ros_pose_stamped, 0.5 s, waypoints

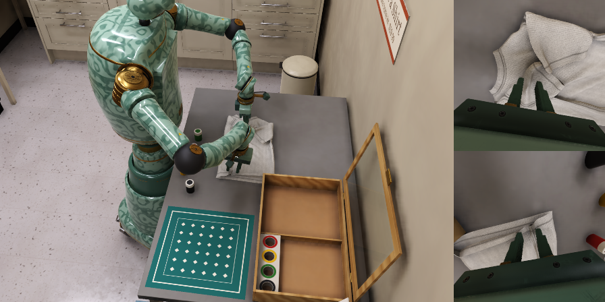R 385 -196 37, -16 8 -98, -99 4 16, 26. L 414 72 37, 3 -1 -100, 1 -100 1, 24. Base. Camera 498 -1273 1261, -9 69 -72, 99 11 -1
right_pose: {position: {x: 0.3854, y: -0.1962, z: 0.0370}, orientation: {x: 0.689, y: -0.719, z: -0.082, w: 0.031}}
right_gripper: {position: 0.0263}
left_pose: {position: {x: 0.4136, y: 0.0721, z: 0.0373}, orientation: {x: 1.000, y: 0.005, z: 0.014, w: 0.004}}
left_gripper: {position: 0.0244}
base: {forward: 0.0000, left: 0.0000, turn_left: 0.000}

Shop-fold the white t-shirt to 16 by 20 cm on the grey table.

right_pose: {position: {x: 0.4373, y: -0.1950, z: 0.0758}, orientation: {x: 0.695, y: -0.717, z: -0.061, w: 0.008}}
right_gripper: {position: 0.0321}
left_pose: {position: {x: 0.4266, y: 0.0684, z: 0.0726}, orientation: {x: 0.996, y: 0.093, z: 0.016, w: -0.001}}
left_gripper: {position: 0.0293}
